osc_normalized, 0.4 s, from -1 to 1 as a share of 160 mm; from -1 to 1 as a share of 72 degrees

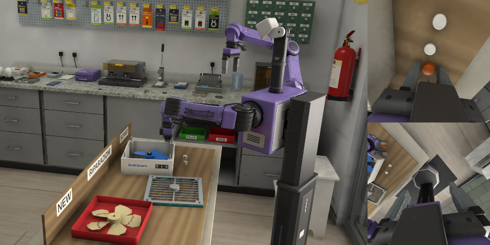R 408 -119 450, 0 0 -100, 0 -100 0, 94. L 574 176 28, 0 0 -100, 65 -76 0, 42. Base. Camera -708 1564 787, 62 -73 -31, -75 -66 5

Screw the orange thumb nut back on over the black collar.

[0.000, 0.000, 0.000, 0.000, 0.000, 0.000, -1.00, 0.001, -0.003, -0.001, 0.000, 0.000, 0.000, 0.96, 0.000, 0.000, 0.000]
